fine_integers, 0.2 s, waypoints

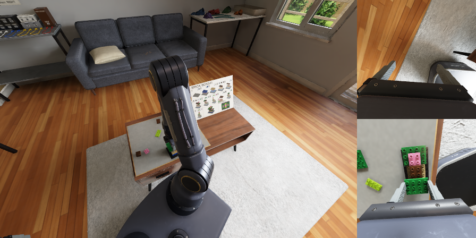R 298 -305 538, 0 -1 -100, -94 35 0, 56. L 421 437 597, 0 0 -100, 0 -100 0, 110. Base. Head -49 50. Camera 23 -57 1244, 42 -48 -77, -75 -66 0
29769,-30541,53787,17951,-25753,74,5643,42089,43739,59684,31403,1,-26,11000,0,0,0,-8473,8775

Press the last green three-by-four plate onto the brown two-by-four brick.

29743,-30576,53692,17946,-25755,69,4684,42104,43739,59672,31406,0,-35,11000,6,16,2,-8467,8775
